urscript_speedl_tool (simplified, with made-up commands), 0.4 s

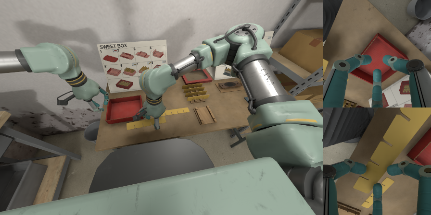R -36 465 266, -5 100 -3, -25 1 97, 40, tips 0 -30 133, 23 15 132, -23 14 132. L -286 406 312, 6 100 4, -98 6 19, 26, tips 0 21 146, 18 -10 147, -18 -10 147. Base. Head -10 53. Camera 1396, 0 80 60, 100 0 0

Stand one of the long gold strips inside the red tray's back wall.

right: speedl(in_tool([-0.020, 0.035, -0.078, 0.26, 0.53, 0.74]), a=5)
right: rq_move(186)
right: set_thumb([0.000, 0.000, 0.000])
right: set_index([0.000, 0.000, 0.000])
right: set_middle([-0.002, 0.000, 0.000])
left: speedl(in_tool([-0.026, -0.079, -0.031, 0.11, -0.25, 1.36]), a=5)
left: rq_move(208)
left: set_thumb([0.000, 0.000, 0.000])
left: set_index([0.000, 0.000, 0.000])
left: set_middle([0.000, 0.000, 0.000])
set_base([0.000, 0.000, 0.000])
set_head([0.00, 0.00])
